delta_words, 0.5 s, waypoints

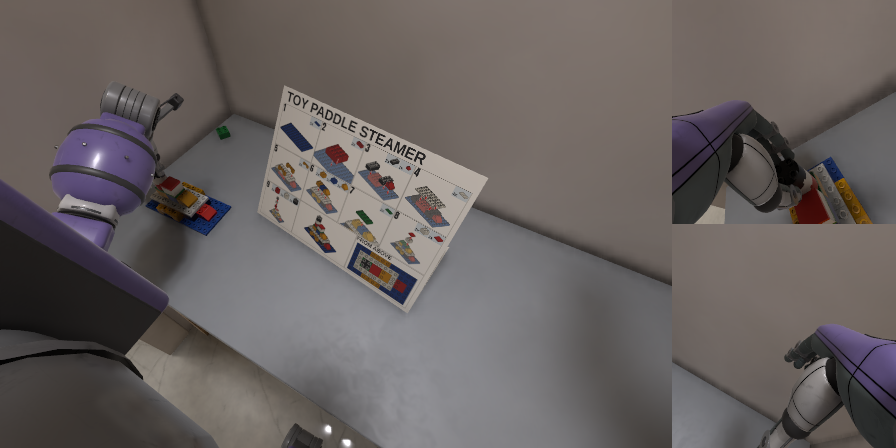R 381 14 204, 0 100 0, 50 0 87, 96, tips 15 -12 123, 21 106 124, 4 106 125, -13 107 122. L -413 497 503, 1 100 3, 89 1 -45, 28, tips 14 -23 125, 23 -66 126, 5 -65 125, -10 -43 56. Base. Head 30 55. Camera 614, 0 82 57, 100 0 0

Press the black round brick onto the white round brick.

R right 0t500500500 L up 11 open 31t501515500i500480500m501479501r500502507 B500500500
